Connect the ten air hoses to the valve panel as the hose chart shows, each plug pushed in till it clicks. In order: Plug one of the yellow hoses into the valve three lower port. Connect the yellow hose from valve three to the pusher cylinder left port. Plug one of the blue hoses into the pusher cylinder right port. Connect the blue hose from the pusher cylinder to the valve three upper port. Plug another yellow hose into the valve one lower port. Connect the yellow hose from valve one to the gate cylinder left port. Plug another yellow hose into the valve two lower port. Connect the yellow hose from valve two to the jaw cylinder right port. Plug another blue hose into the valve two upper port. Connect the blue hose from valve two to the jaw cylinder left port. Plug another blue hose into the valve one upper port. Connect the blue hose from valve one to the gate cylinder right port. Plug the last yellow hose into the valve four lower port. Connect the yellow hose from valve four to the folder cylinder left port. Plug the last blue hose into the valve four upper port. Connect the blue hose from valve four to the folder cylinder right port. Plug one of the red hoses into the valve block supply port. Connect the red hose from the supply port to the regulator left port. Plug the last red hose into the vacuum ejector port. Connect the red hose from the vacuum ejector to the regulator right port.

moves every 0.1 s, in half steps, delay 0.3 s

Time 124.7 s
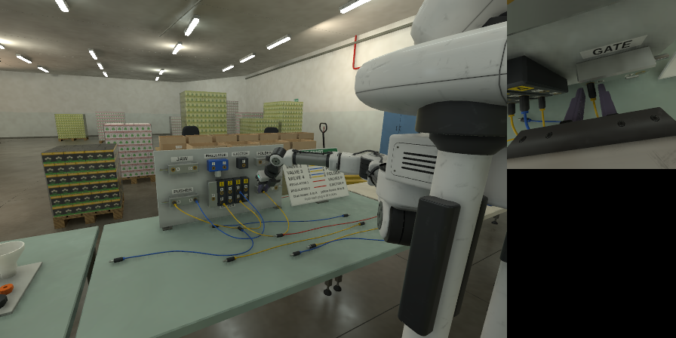C512 R513583534472580554589500546025e607539457

R521466472500504500500
R542456463500514500500
R563458462498524500500e547462479
R576474469498532500500e548460475
R581490475498536500500
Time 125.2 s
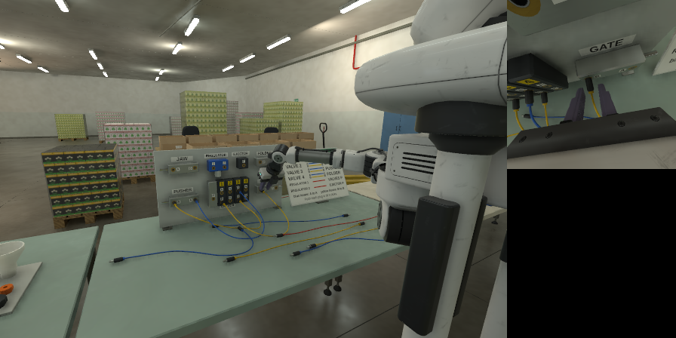C512 R518577529475580555591500541025e612535455

R584504478498536500500
R586510478500536500500
R588512479500538500500
R588514479499538498500e537488476
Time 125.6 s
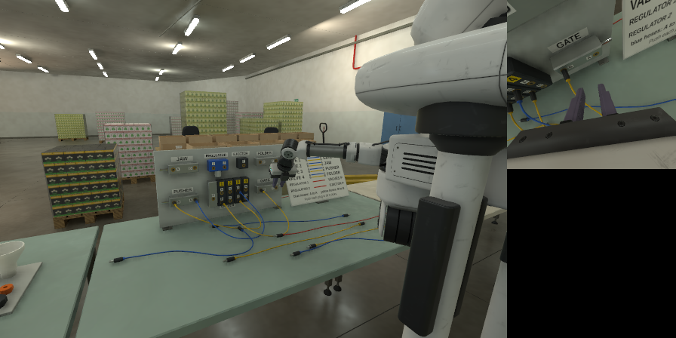C512 R538574522491580559599501514025e623529450

R588516477499536498500e537486474
R588516477498536500500e537492474
R588516477498536500500e537500474
R588518477498536500500e535500474
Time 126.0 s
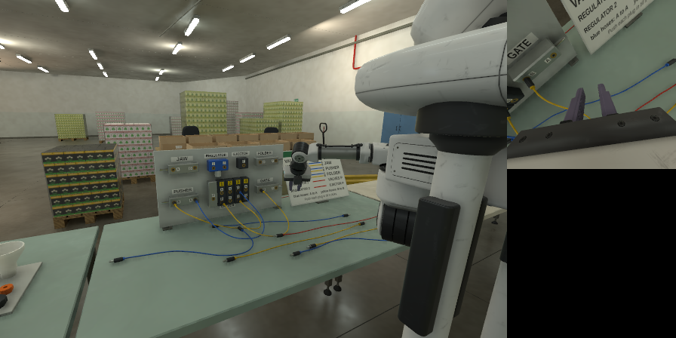C512 R555577518506580559599500489025e632528444

R588518477498538500500e533498473
R588516477500538500500e532498473
R586518476500536500500e532504473
R586516476498536500500e532506473
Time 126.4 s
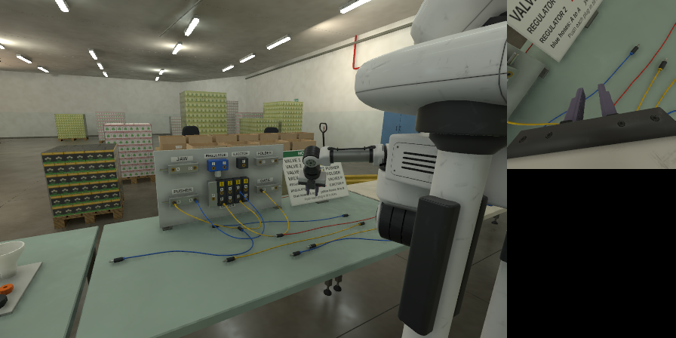C512 R577581512524581553591500459025e640527438

R588518477498536500500e530504472
R588520479498536500500e528504472
R587528483498536500500e525510475
R584540486500536500500e524520479
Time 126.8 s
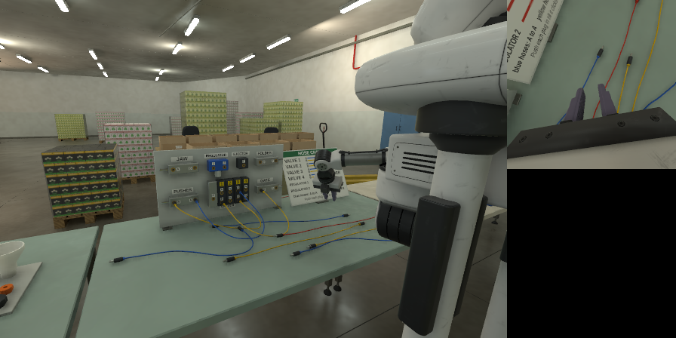C512 R594585507536581546579500438025e648528431

R577558497500536500500e517530490
R570572507500532500500e508538500
R553570511498524500500e502540507
R534558511500516500500e500532506
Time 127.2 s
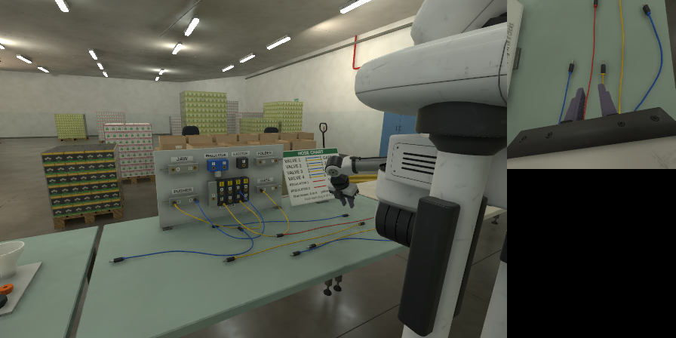C512 R612594505546582534559501419025e653533427

R516534508500510500500
R505512503
hold
hold
